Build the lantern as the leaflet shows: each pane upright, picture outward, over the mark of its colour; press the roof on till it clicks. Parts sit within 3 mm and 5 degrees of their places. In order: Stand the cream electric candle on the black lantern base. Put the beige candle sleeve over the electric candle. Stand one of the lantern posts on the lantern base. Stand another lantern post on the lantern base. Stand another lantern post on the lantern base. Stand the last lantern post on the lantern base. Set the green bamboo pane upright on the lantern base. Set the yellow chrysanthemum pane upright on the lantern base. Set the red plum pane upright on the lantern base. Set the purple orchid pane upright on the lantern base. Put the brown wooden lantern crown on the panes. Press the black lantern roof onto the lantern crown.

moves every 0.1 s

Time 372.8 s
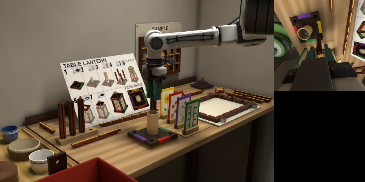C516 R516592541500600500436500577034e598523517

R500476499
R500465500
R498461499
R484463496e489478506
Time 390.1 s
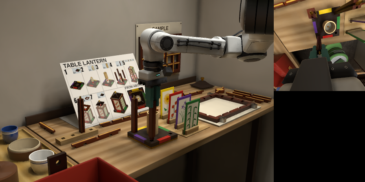C516 R513588506500600500577500564017e598536513

R500505499
R500506500
R500506500
R500506500
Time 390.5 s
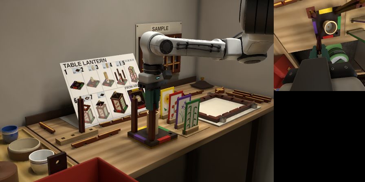C516 R513590506500600500577500564017e598537513

R500505500
R500504500
hold
hold
R500500500
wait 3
R500500500500500500517
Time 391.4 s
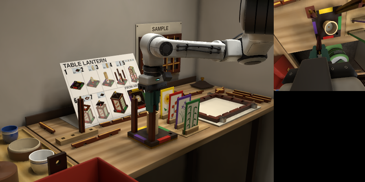C516 R513592506500600500577500564017e598538512

hold
hold
hold
hold
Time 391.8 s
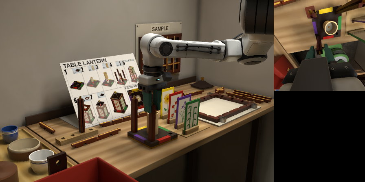C516 R513592506500600500577500564034e598538512

hold
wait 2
R500488500
R500475500
R500464500e499471511
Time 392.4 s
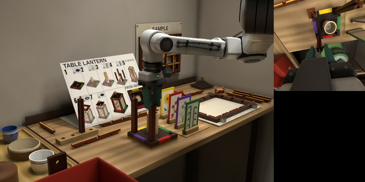C516 R513587506500600500577500564034e598536513

R496460501e495458515
R483464506e482463515
R467473510e466477513
R454484514e455486511
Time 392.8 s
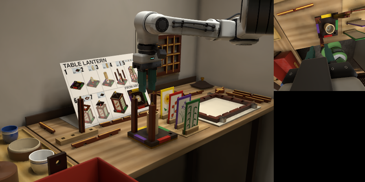C516 R506573509500600500577500564034e591522519

R448492516500499500503
R444499518
R442503519500499501504
R441505519e445496496
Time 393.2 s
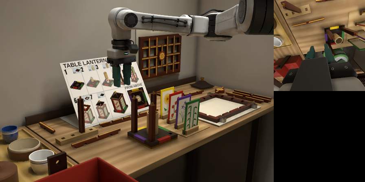C516 R483571516501600499576500565034e568519521

R442506518e444493493
R444506518
R447507518501499501500
R451507516
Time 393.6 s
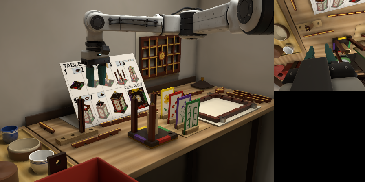C516 R459573524500600499575501566038e545517517

R457508514
R470511511
R483513507
R493510504
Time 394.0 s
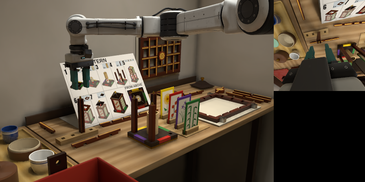C516 R446578528500600499575501566038e530518511

R498504502501499500500e497498499
hold
hold
hold
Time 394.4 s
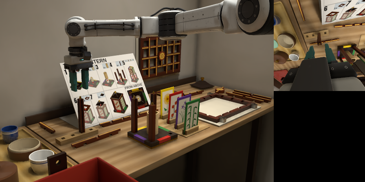C516 R445579529500600500575500567038e529517510

R501510500
R501519500500501500500
R500524500
R500524500
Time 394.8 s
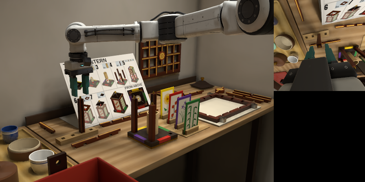C516 R445585529500600500575500566038e529521509

R500522500
R500518500
R500511500
hold
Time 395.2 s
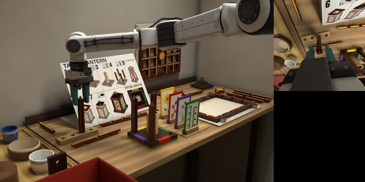C516 R445593529500600500575500566038e528525508

hold
R500499500500500500462
hold
hold
hold
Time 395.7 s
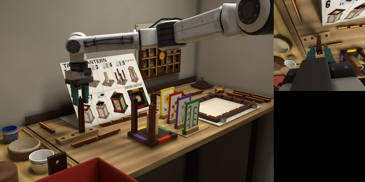C516 R445593529500600500575500566028e528525508

hold
hold
hold
hold
R501487500e503490504
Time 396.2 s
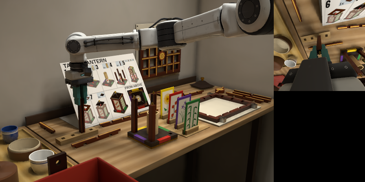C516 R445593529500600500575500566017e528525508

R502472500
R505459500500502500500
R510455499500505500500
R518453499500509500500e521477515
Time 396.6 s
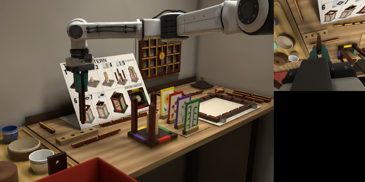C516 R447578529500600500577500563017e532518512

R524453498499513500500
R531454498499516500500
R537456497499519500500
R544459497500523500500e542483515
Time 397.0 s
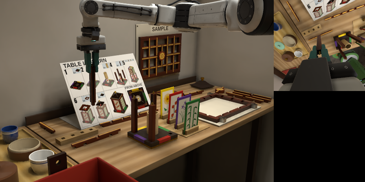C516 R459559528499600500589501545017e545510518

R549463497499526500500e548476513
R555470497499529499500e554473512
R560477496499531499500
R564488495499533499500
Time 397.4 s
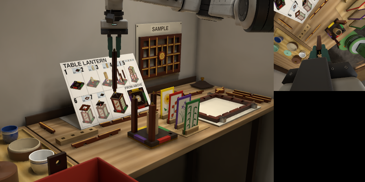C516 R482546526499600500600501505017e567501523

R564493496499534500500e567479498
R563503496499534500500e566479494
R561512496499532500500e562493490
R554521496499528500500
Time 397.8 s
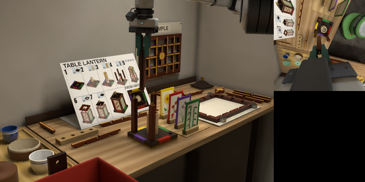C516 R508546524499600501591501459017e594496520

R548530497499525499500
R538533497499521500500
R531535498500517500500
R525535498500513500500e523520489
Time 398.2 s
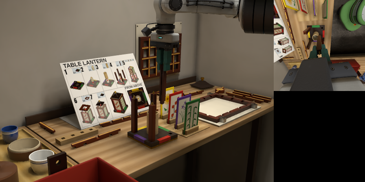C516 R525560523499600500574501432017e611505515

R519535499500510500500e520519490
R514534499500507500500e514525491
R510532499500505500500e508529492
R506530499e506526493
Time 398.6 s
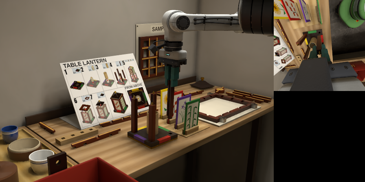C516 R532575522499600500565501424017e617515511

R503529500500502500500
R501525500
R501521500
R501512500
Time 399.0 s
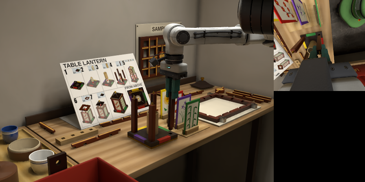C516 R532584522499600500564500423017e618523509

R500504500
hold
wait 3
R500501500
R500503500
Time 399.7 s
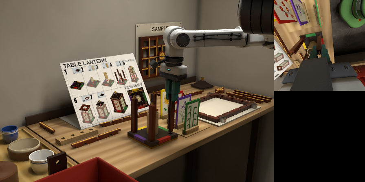C516 R532587522499600500564501423017e618524509

R500505500
R500505500
R500505500
R500505500
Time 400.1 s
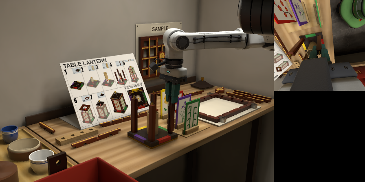C516 R532589522499600500564500423017e618525508

R500505500
R500504500
R500504500
R500504500
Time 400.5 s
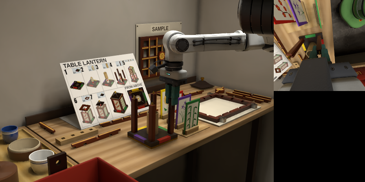C516 R532591522499600500564500423017e617526508

R500503500
hold
hold
R500501500500500500517
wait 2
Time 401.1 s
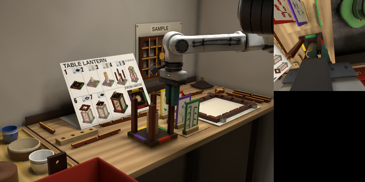C516 R532592522499600500564500423017e617527508

hold
R500499499
hold
hold
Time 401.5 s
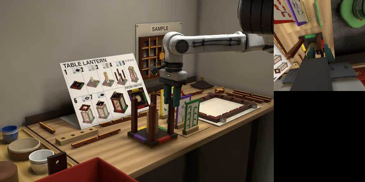C516 R532592522499600500564500423034e617527508

hold
hold
hold
hold
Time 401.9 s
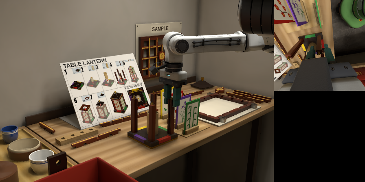C516 R532592522499600500564500423034e617527508

hold
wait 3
R500498500
R500489500
R500477500e501484504
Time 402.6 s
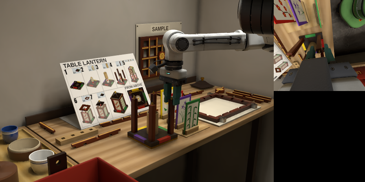C516 R532589522499600500564500423034e617526508

R500466500e502478505
R502461501500500500497e503476504
R511464507500499500500e510477499
R523473515500499500494
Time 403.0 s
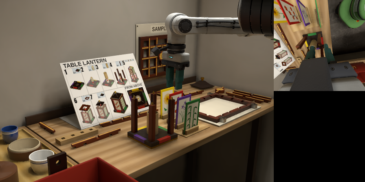C516 R535574524499600500564501424033e620516509

R535492522500499499500
R541510526500499499500
R540521525
R533525520500499500500
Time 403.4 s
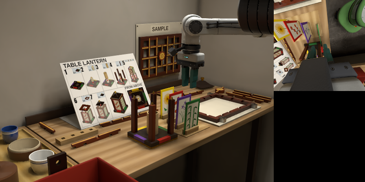C516 R552578534500600500565500424028e630516502

R520525513e509509491
R509521506
R502512501
R500504500
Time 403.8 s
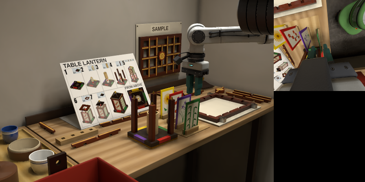C516 R555586536500600500566500425028e633520499

hold
hold
R498510501500499500500
R497521502
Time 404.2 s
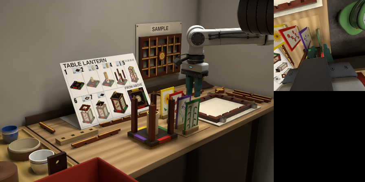C516 R555589537500600500566500425028e632521499

R498526501
R500526500
R500524500
R500521500e497508499
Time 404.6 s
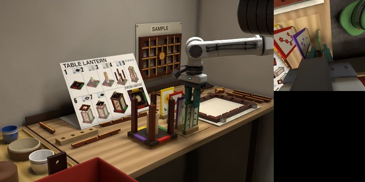C516 R554599537500600500566500425028e631528499

R501512500e498503500
hold
hold
R500499500500500500472
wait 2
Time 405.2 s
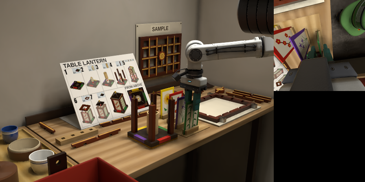C516 R555601537500600500566500425028e630529499

hold
hold
hold
hold
